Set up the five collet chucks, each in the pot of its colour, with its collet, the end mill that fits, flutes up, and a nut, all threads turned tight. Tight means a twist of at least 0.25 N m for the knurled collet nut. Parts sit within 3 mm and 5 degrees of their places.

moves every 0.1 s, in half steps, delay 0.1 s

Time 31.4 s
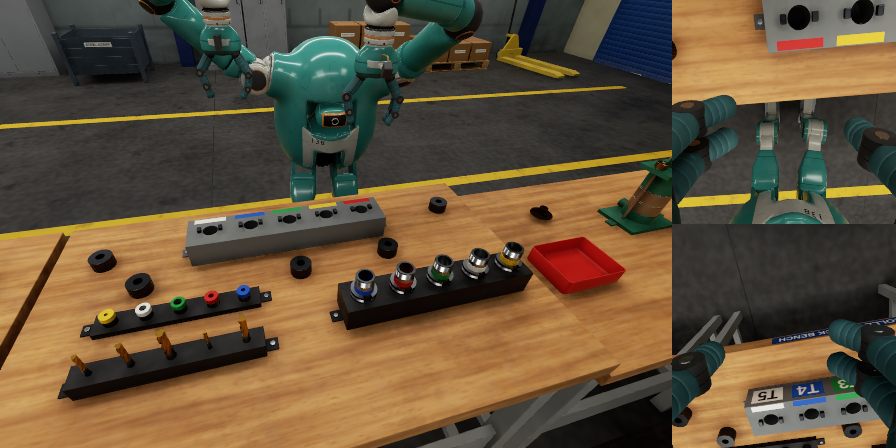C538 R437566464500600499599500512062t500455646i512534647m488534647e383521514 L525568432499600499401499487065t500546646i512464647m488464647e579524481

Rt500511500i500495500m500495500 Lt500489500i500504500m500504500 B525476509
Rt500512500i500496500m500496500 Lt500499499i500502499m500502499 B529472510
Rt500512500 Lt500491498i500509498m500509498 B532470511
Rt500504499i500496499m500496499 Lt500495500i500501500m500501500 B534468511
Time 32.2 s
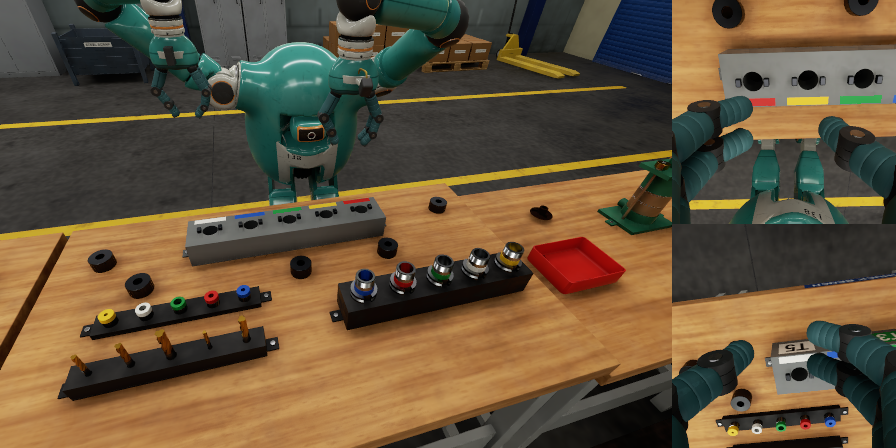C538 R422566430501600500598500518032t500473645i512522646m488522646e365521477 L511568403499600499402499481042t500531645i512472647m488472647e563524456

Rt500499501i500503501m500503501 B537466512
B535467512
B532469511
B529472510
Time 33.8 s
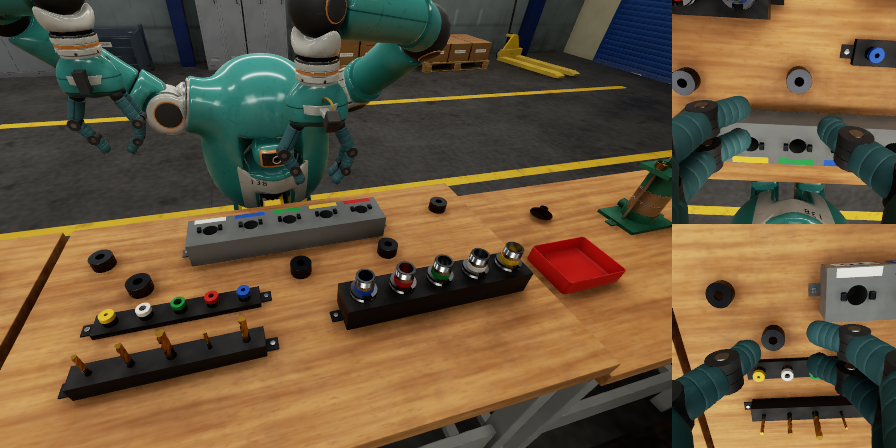C538 R407566389501600500597499526029t500476645i512522646m488522646e346521432 L498568368499600499404499474042t500530645i512471647m488471647e545524425

L541534466500488500500
L549554457500486500500
L553568450500484500500
L553574450501482498500
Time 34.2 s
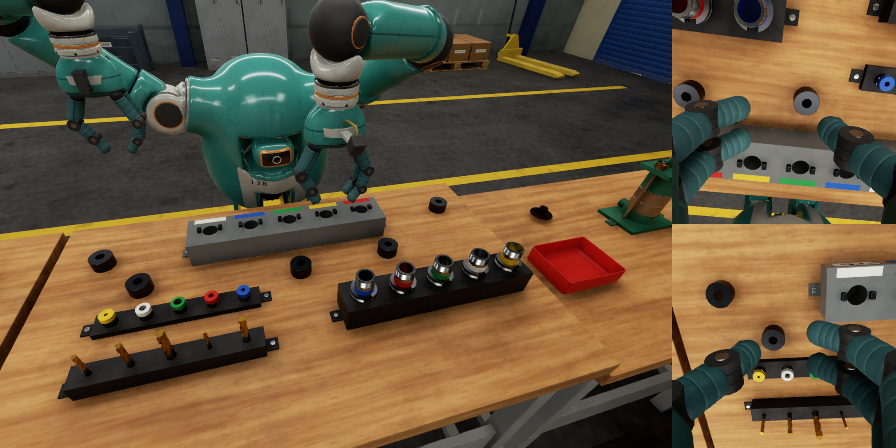C538 R407566389501600500597499526029t500476645i512522646m488522646e346521432 L506575362499600500406499466042t500530645i512471647m488471647e547528423

L549574455501482498500
L543568461500484500500
L532554473500488500500
L516538485498492499500
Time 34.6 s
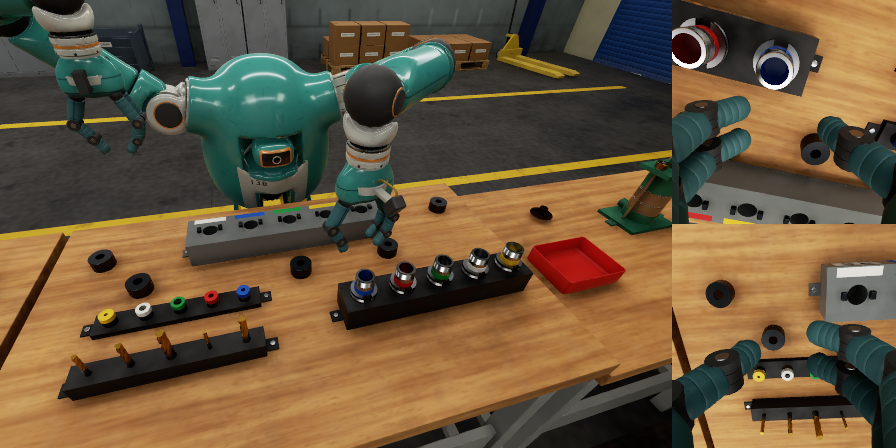C538 R407566389501600500597499526029t500476645i512522646m488522646e346521432 L518593351500600501412500453042t500530645i512471647m488471647e550539418

L507520494
hold
hold
hold
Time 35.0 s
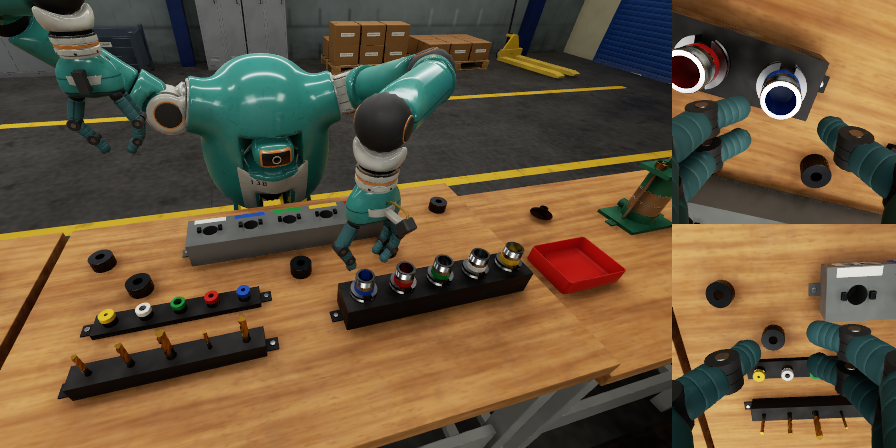C538 R407566389501600500597499526029t500476645i512522646m488522646e346521432 L519597350500600500413500451042t500530645i512471647m488471647e550541418

L500516500502500501500
L500534500
L502546501e505512498
L502546501
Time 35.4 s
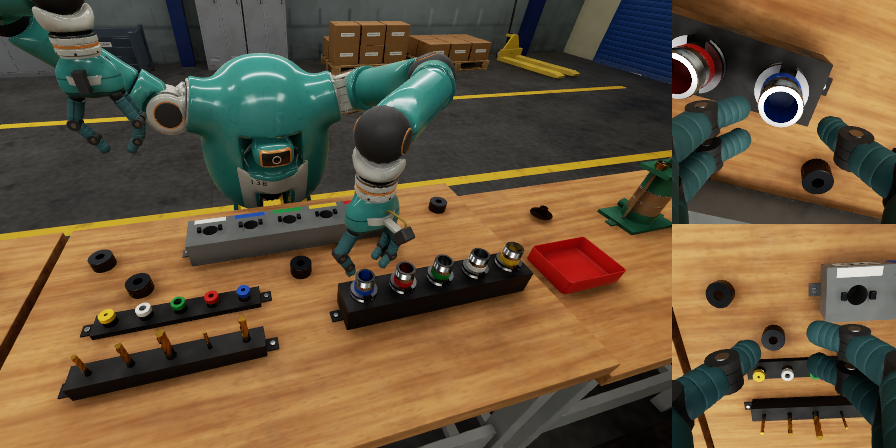C538 R407566389501600500597499526029t500476645i512522646m488522646e346521432 L519602350500600501413500451042t500530645i512471647m488471647e551542417

L500540500
L500532500
L501520498
hold
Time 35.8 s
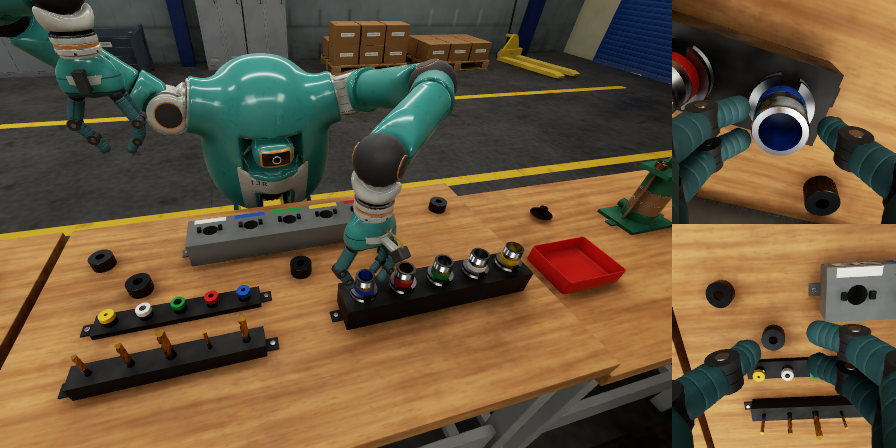C538 R407566389501600500597499526029t500476645i512522646m488522646e346522431 L519610350500600501413500451042t500530645i512471647m488471647e552545417

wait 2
Lt500495500i500505500m500505500
hold
Lt500495500i500505500m500505500
Lt500495500i500505500m500505500
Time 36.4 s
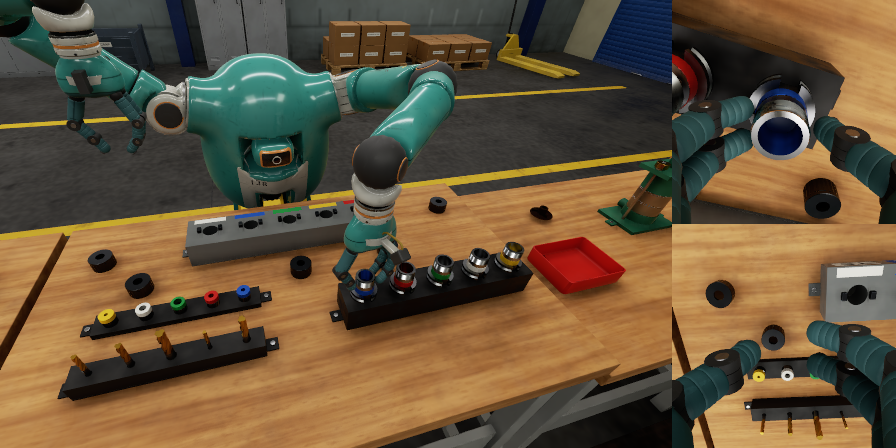C538 R407566389501600500597499526029t500476645i512522646m488522646e346521431 L519610350500600501413500451035t500527645i512474647m488474647e552546416

Lt500495500i500505500m500505500
Lt500495500i500501500m500500499
Lt500490497i500507498m500508498
Lt500480491i500516494m500516494
Lt500472486i500523491m500524491
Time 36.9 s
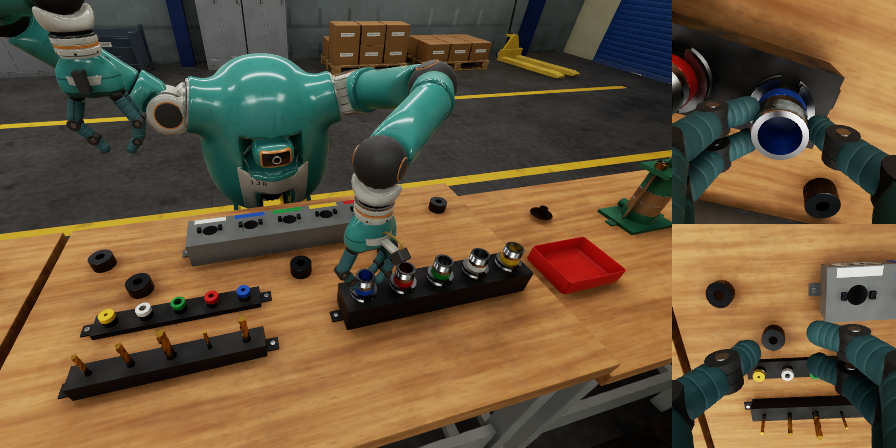C538 R407566389501600500597499526029t500476645i512522646m488522646e346522431 L519610349500600501413500451026t500521645i512478646m488478646e552546416

hold
L499488502i500523491m500523491
L499468502t500473487
L500448500
L500438500
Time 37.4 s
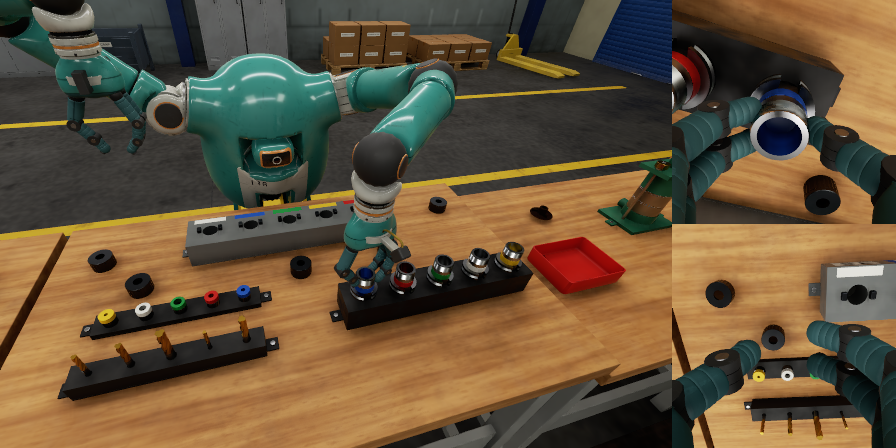C538 R407566389501600500597500526029t500476645i512522646m488522646e346522431 L519606350500600501413500451025t500521645i512478646m488478646e551543417

L493444506500506500500
L482456513500514500500
L472468523501522498500
L461476534501530498500
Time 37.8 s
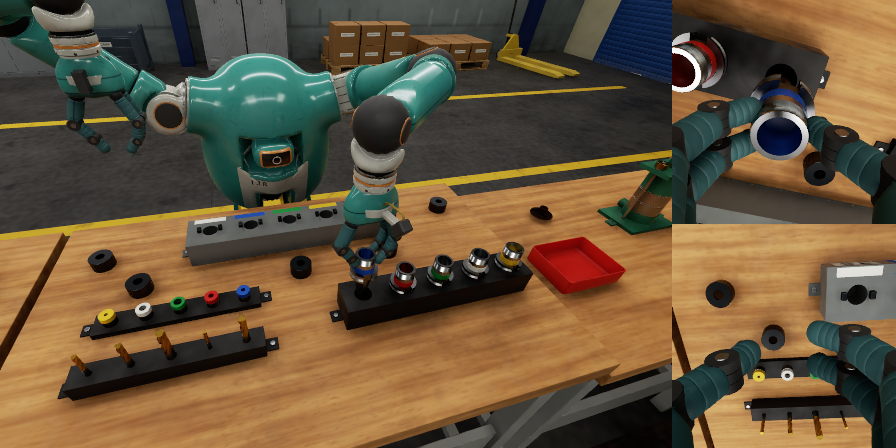C538 R407566389501600500597499526029t500476645i512522646m488522646e346521431 L518597351500600500411500455025t500521645i512478646m488478646e550540418

L453480538500536500500
L451484539500538500500
L450486541500538500500
L450486541502536501500e493482506
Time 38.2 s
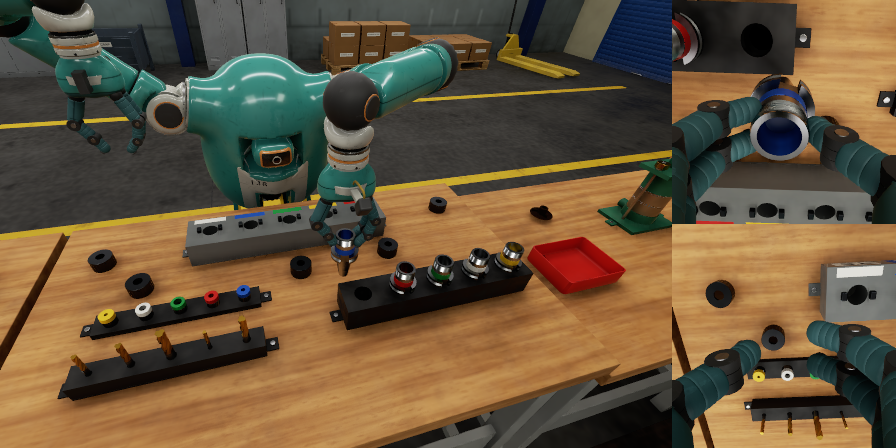C538 R407566389501600500597499526029t500476645i512522646m488522646e346521431 L508593359501600500402501480025t500521645i512478646m488478646e550537420

L450486541502536501500
L450488541500536500500
L450490541500536500500
L450488541500536500500
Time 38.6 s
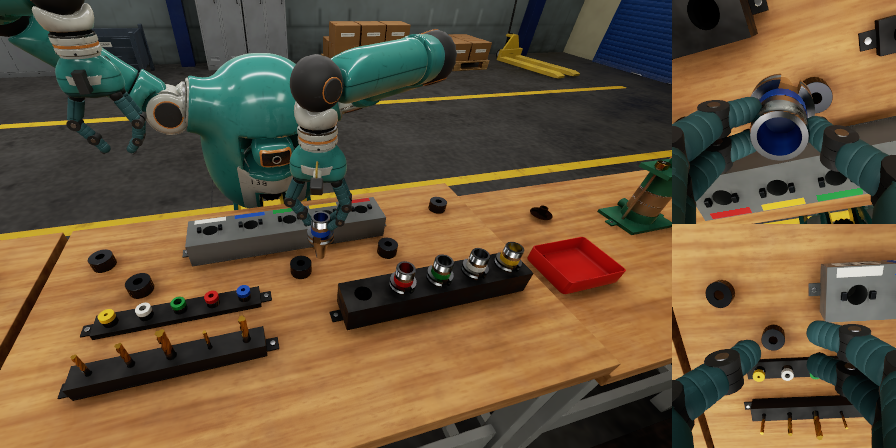C538 R407566389501600500597499526029t500476645i512522646m488522646e346521432 L497591368501600500400501508025t500521645i512478646m488478646e549533421

L453490540500536500500
L453490540500536500500
L450490541500536500500
L449492543502536501500
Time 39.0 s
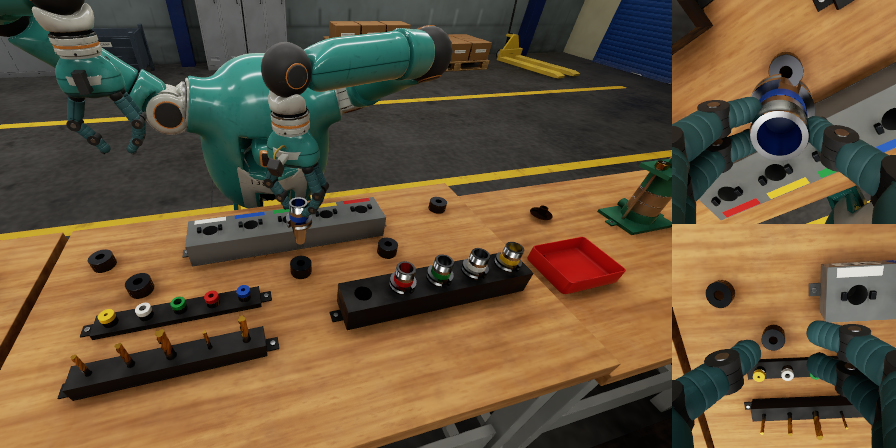C538 R407566389501600500597500526029t500476645i512522646m488522646e346521432 L485589378501600499408501538025t500521645i512478646m488478646e545532420

L450492541502536501500e477488498
L450494541500536500500
L450494541500536500500
L450496541500536500500
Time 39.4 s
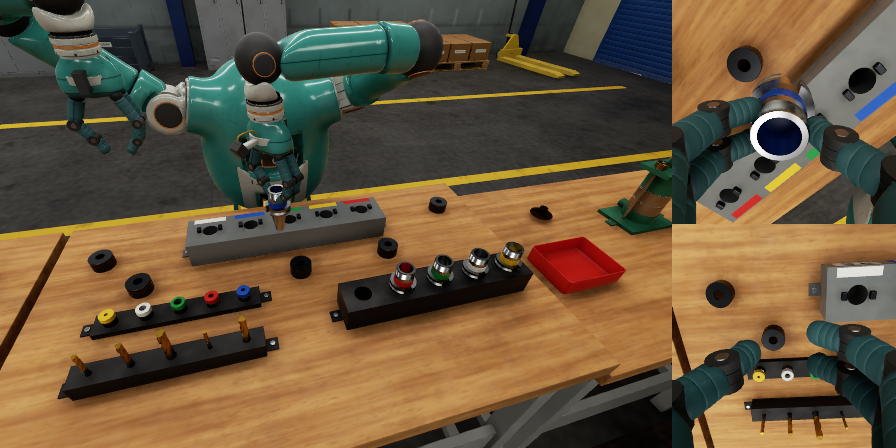C538 R407566389501600500597500526029t500476645i512522646m488522646e346521432 L475588386501600499420501560025t500521645i512478646m488478646e541530419

L451498539500536500500
L450502541500538500500
L456506537500534500500
L468512527500526500500
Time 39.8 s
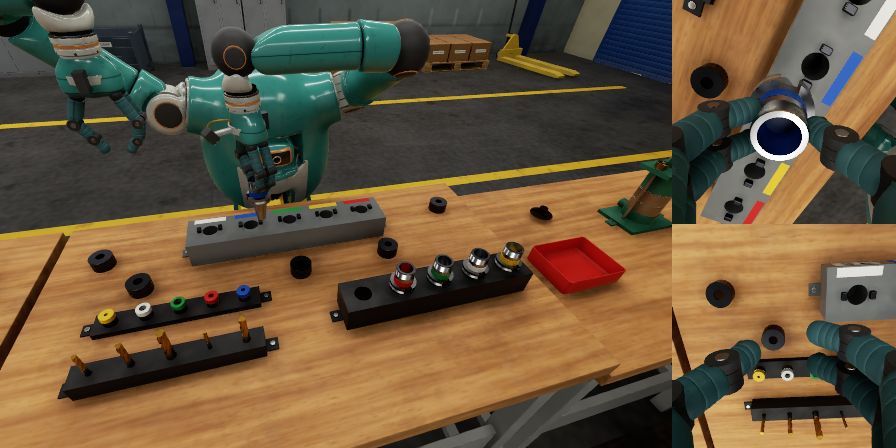C538 R407566389501600500597499526029t500476645i512522646m488522646e346521432 L463588395501600499440502580025t500521645i512478646m488478646e534530417

L479510516501518503500
L491504507
hold
hold
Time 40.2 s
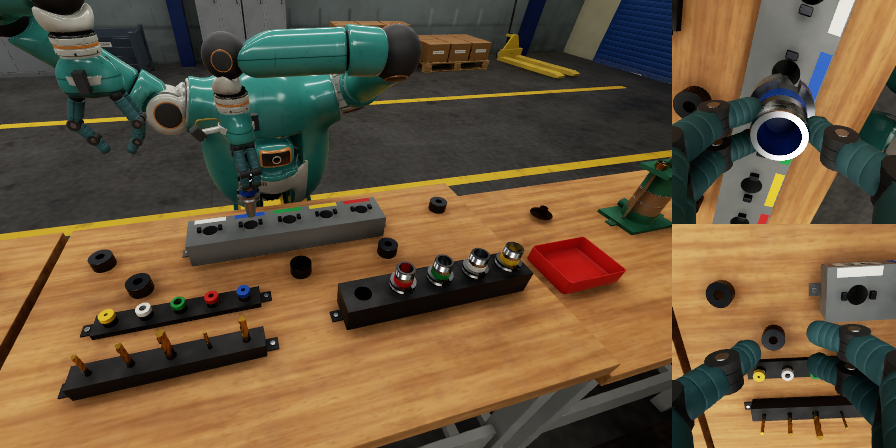C538 R407566389501600500597500526029t500476645i512522646m488522646e346521432 L458590399500600499452501588025t500521645i512478646m488478646e531531415

L496512499
L492530499498498499500e488508493
L492538499e490508494
L496538499e497514492
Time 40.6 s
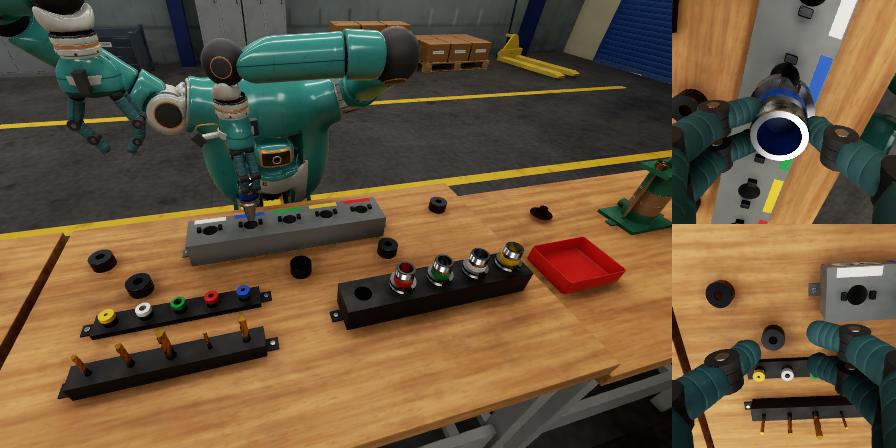C538 R407566389501600500597499526029t500476645i512522646m488522646e346521432 L458594399500600499451501587025t500521645i512478646m488478646e530532414

L500540500e499518491
L500540500500500500500e499518491
L500534500e498514493
L500526500
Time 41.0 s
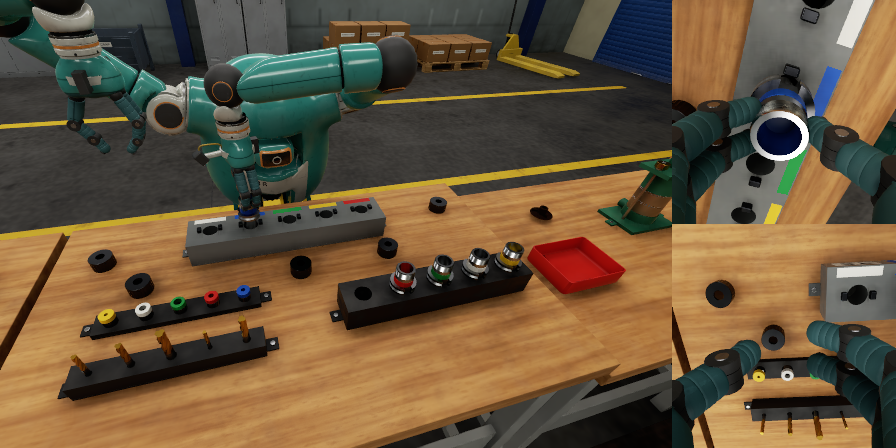C538 R407566389501600500597499526029t500476645i512522646m488522646e346522431 L457603398501600499451501587025t500521645i512478646m488478646e530536412

L500520500
L502516501
L500508500
hold
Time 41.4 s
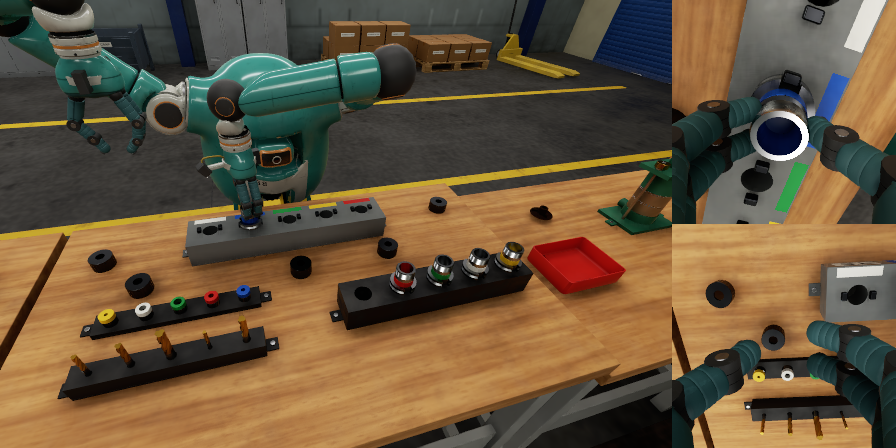C538 R407566389501600500597499526029t500476645i512522646m488522646e346521432 L457609399500600499451501587025t500521645i512478646m488478646e530539411

hold
L500500500t500479491i500518494m500518494
Lt500493498i500506499m500506499
Lt500501500i500499500m500499500
Lt500502500i500498500m500498500
L500500500t500503500i500497500m500497500
L500496500t500503500i500496500m500496500
L500482500500498500500t500506500i500495500m500495500
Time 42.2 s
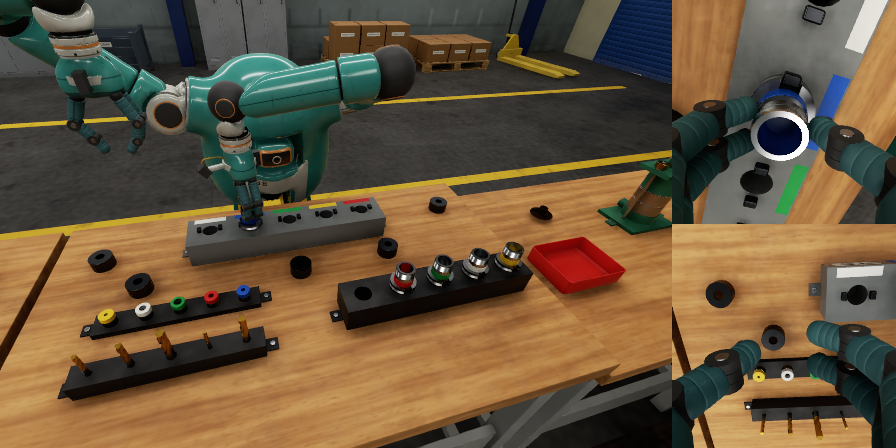C538 R407566389501600500597499526029t500476645i512522646m488522646e346521431 L457609399500600499451501587032t500524645i512475647m488475646e530539411

L503468499500492500500m500497500
L513466494500486500500i500498500
L524472488500478500500
L538478480500472500500
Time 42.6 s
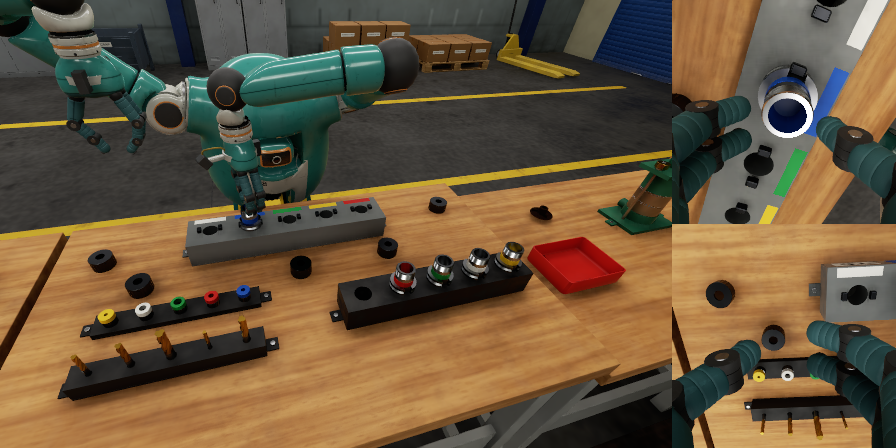C538 R407566389501600500597499526029t500476645i512522646m488522646e346521432 L459603398500600499444501583041t500530645i512471647m488471647e531536413

L551484472500466500500
L556488470500464500500
L557490468500464500500
L557492468500466500500e536492518
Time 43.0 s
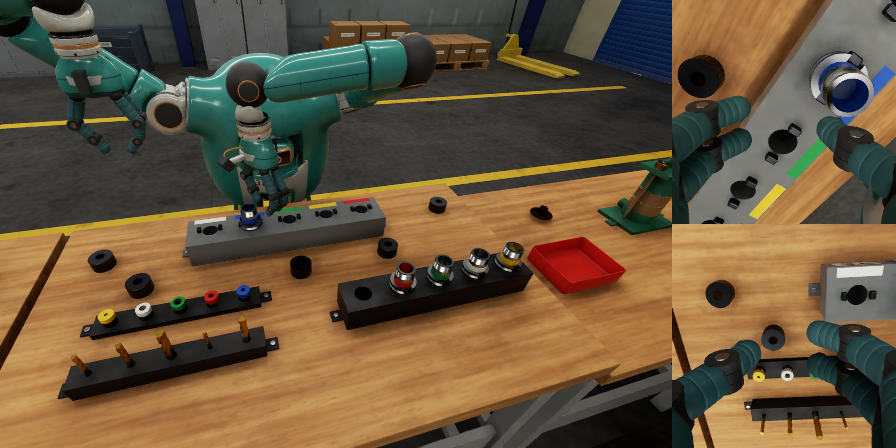C538 R407566389501600500597499526029t500476645i512522646m488522646e346521432 L471599391500600499423501563041t500530645i512471647m488471647e541535417

L556492470500466500500
L554492469500464500500
L556494470500464500500
L557496468501464498500
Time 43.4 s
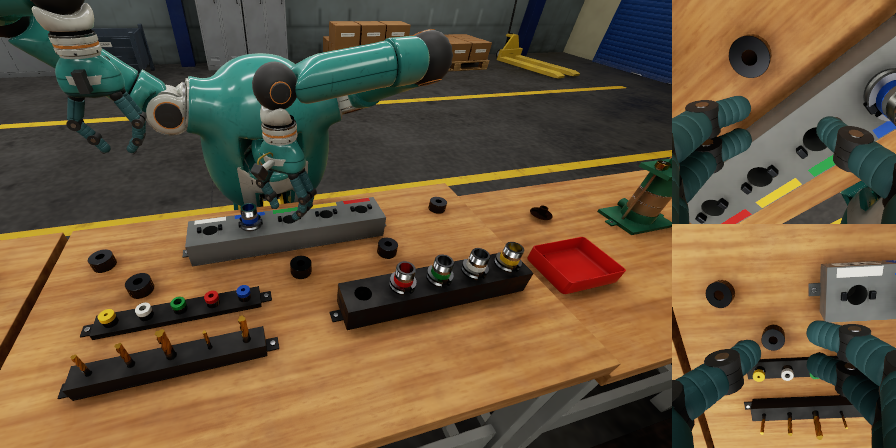C538 R407566389501600500597499526029t500476645i512522646m488522646e346522431 L482598385500600499410501543041t500530645i512471647m488471647e547534420

L557494468501466498500
L556494470500466500500
L556496470500466500500
L557496468500464500500
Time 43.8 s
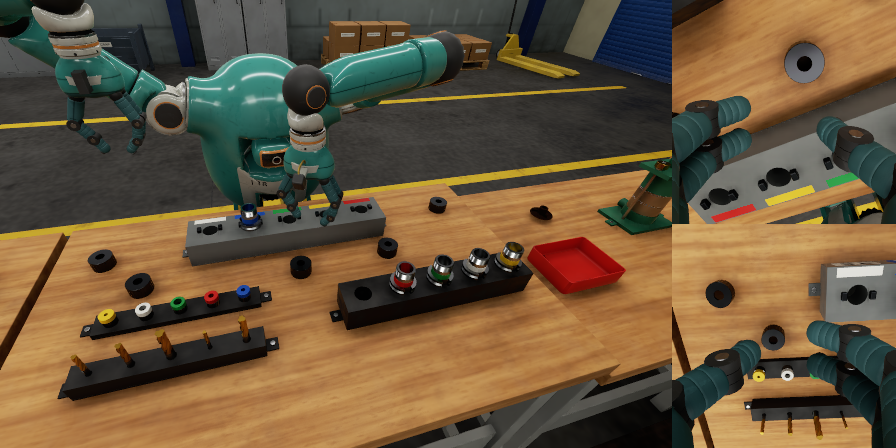C538 R407566389501600500597499526029t500476645i512522646m488522646e346522431 L495597378501600500402501518041t500530645i512471647m488471647e554534423

L557498468500464500500e518498513
L556498470500466500500
L554496469498466499500
L556498470498464499500
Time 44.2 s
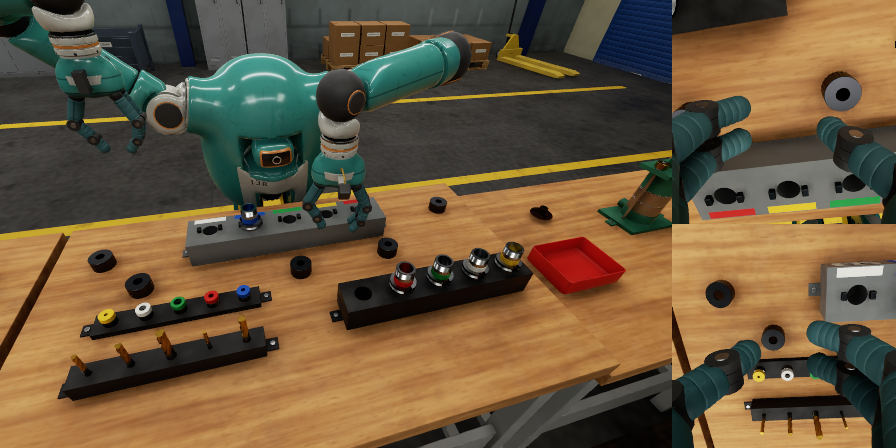C538 R407566389501600500597499526029t500476645i512522646m488522646e346522431 L510596370500600500401500487041t500530645i512471647m488471647e559535426

L556500470500464500500
L557500468500466500500
L555500468500466500500
L554502469500464500500
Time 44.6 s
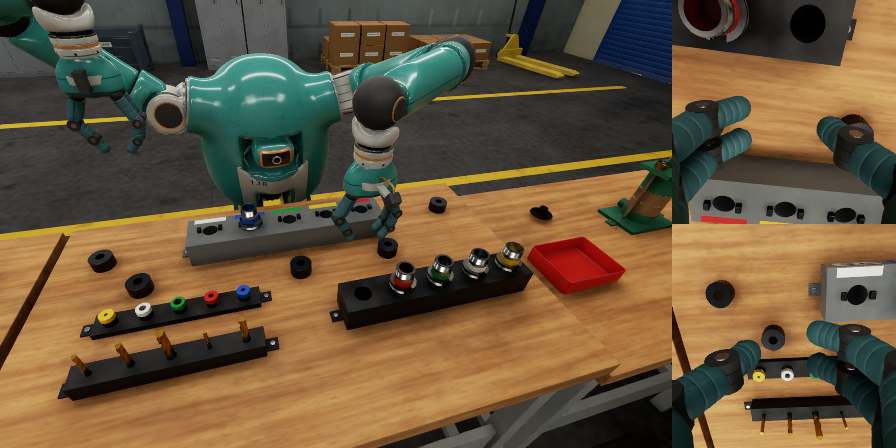C538 R407566389501600500597499526029t500476645i512522646m488522646e346522431 L521596364500600500407500464041t500530645i512471647m488471647e561536427

L556504470500464500500
L556506470498466499500
L552508471498466499500
L542512475500472500500
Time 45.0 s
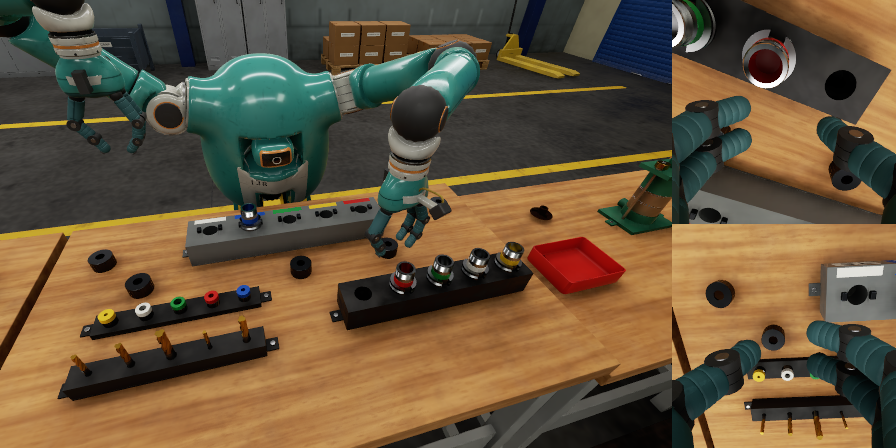C538 R407566389501600500597499526029t500476645i512522646m488522646e346522431 L533597358500600500420500440041t500530645i512471647m488471647e562539427

L528516483501480498500
L514512492501488498500
hold
L500500500
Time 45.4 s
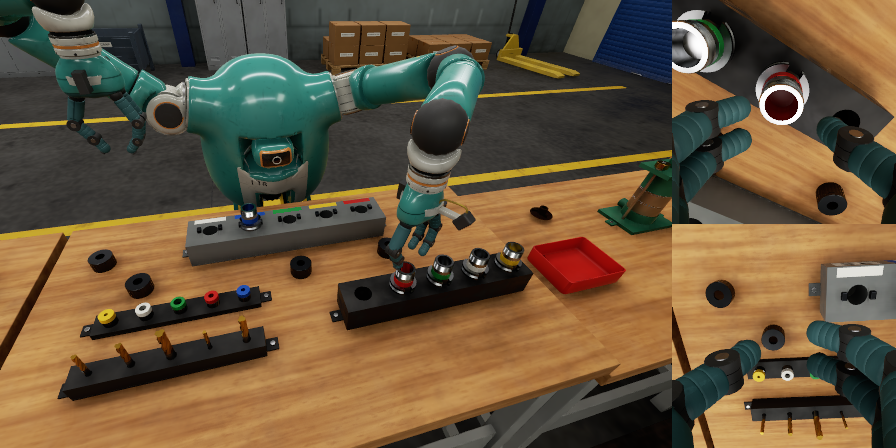C538 R407566389501600500597499526029t500476645i512522646m488522646e346522431 L539599355500600501429501430041t500530645i512471647m488471647e562541425

hold
L500502500
L503514499497500501500
L503526499e509506505
L502536501e504504501
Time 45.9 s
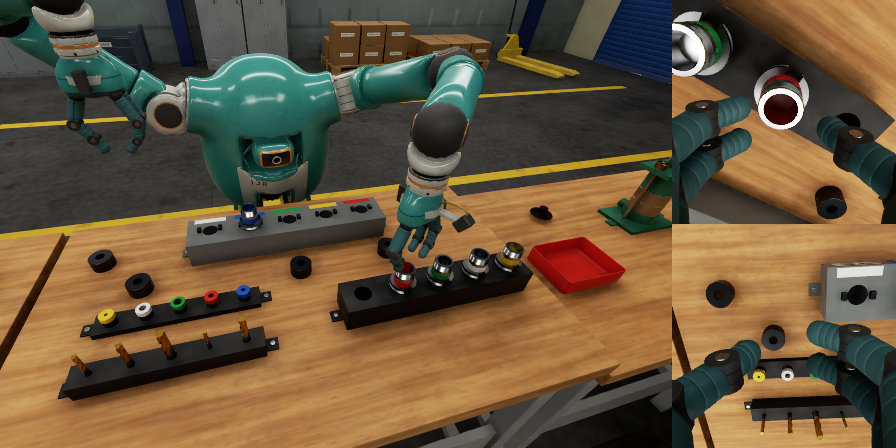C538 R407566389501600500597499526029t500476645i512522646m488522646e346521431 L539602355500600500429499430041t500530645i512471647m488471647e563542426

L500538500e506510502
L498534499
L500526500
L500514500
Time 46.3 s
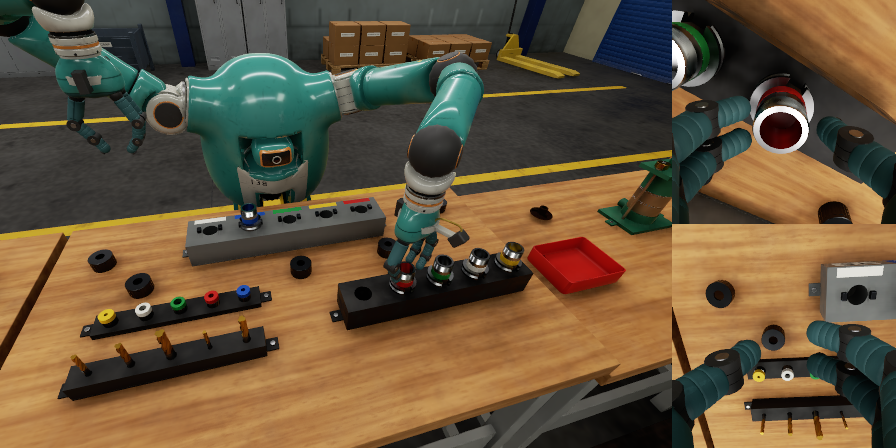C538 R407566389501600500597499526029t500476645i512522646m488522646e346521432 L539609355500600500429500430041t500530645i512471647m488471647e564544425

hold
hold
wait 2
R497500497499500497500
R494500493498500493500
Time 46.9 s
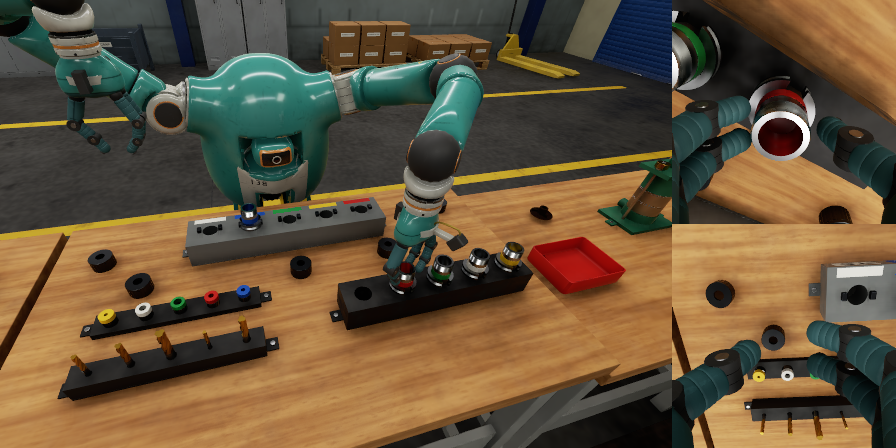C538 R407566389501600500597499526029t500476645i512522646m488522646e346521432 L539610355500600500429500430041t500530645i512471647m488471647e564544425

R490500488499500491500e486514503
R487500484497498490500e485514505
R487500482497498486500e478522500
R485502477498498484500e475530497
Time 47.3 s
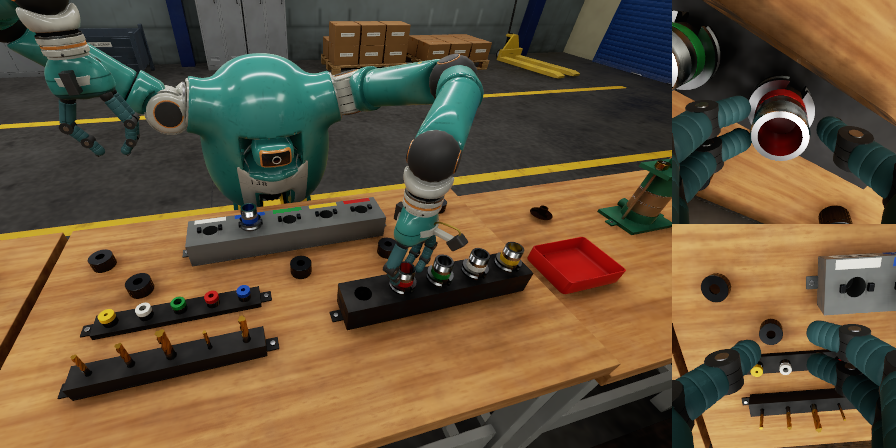C538 R405566386507600498596494526029t500476645i512522646m488522646e343524432 L539610355500600500429500430041t500530645i512471647m488471647e564545425

R485504473498496482500e474536494
R485508471497494480500e471542491
R489510468495494479500e473546487
R494514466495492479500e475550482
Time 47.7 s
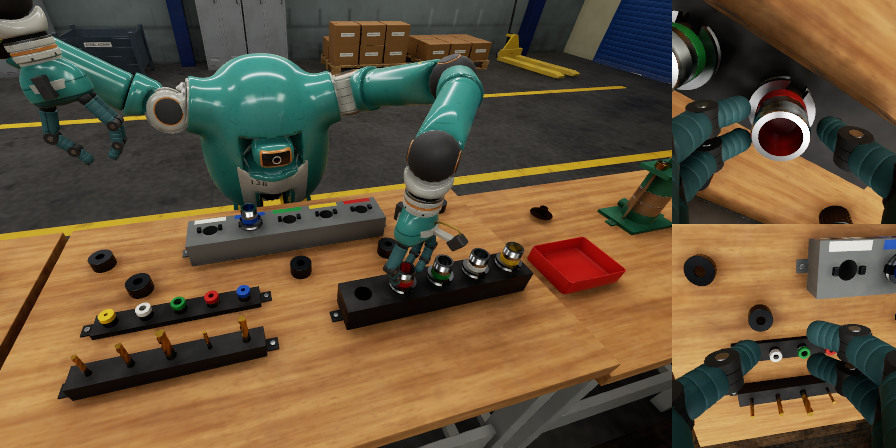C538 R402567381521598497594481529029t500476645i512522646m488522646e337532431 L539610355500600500429499430041t500530645i512471647m488471647e564544425

R501518464496488477500e480554475
R509520460496486477500e484556468
R518526460495482479500e494556459
R528528459495480479500e501554453
